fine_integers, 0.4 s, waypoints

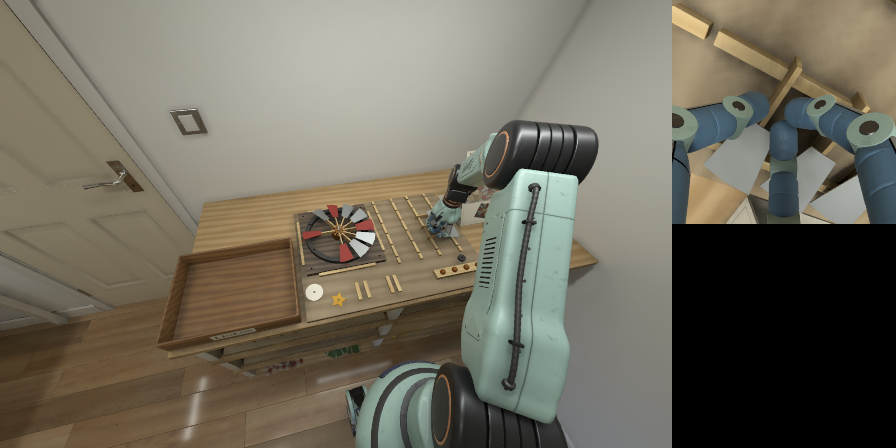R 485 -293 887, -1 -1 -100, 100 1 -1, 10, tips 0 -19 146, 8 5 146, -9 5 147. Base. Head -12 50. Camera 44 194 1561, 63 -13 -77, -21 -98 0
48480,-29301,88710,-22148,-22267,153,951,0,-1896,14633,824,463,14633,-867,467,14681,0,0,0,-2092,8727

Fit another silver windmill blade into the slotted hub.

48500,-29302,87212,-22148,-22273,149,909,0,-1894,14638,800,442,14616,-880,466,14679,-13,-9,0,-2092,8727
